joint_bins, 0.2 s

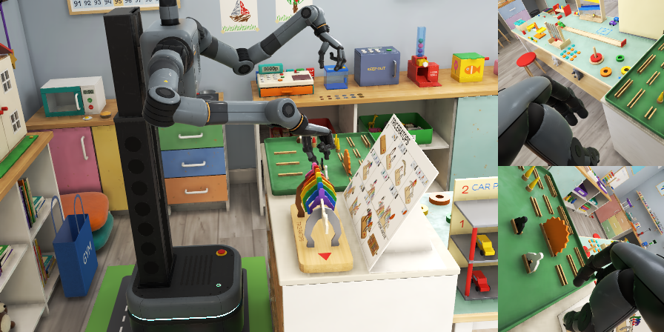R joints -8 80 -14 122 52 -34 3, 529 -353 121, 25 -14 -96, 80 58 12, 21, tips 17 20 124, 26 72 125, 6 44 75, -13 40 67. L joints 39 37 0 91 60 -97 7, 633 275 255, -21 -24 -95, -92 36 12, 42, tips 17 -17 124, 26 -76 125, 6 -76 124, -13 -40 66. Torso joints 635. Base. Camera 344 -1961 814, -2 92 -40, 100 0 -6

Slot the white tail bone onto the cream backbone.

152 131 106 124 155 133 92 57 128 128 128 128 128 128 128 128 128 128 128 128 128 128 128 128 128 128 128 112 128 128 128 128 128 128 128 128 128 128 128 128 128 128 128 128
